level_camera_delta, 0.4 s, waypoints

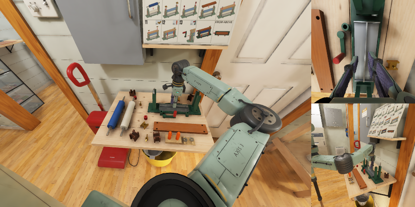R 124 476 505, -1 100 -2, 4 2 100, 27. Base. Head 21 43. Camera 539, 0 69 73, 100 0 0

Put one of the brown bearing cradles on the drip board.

R432463436479456520519 B500500500 E499499
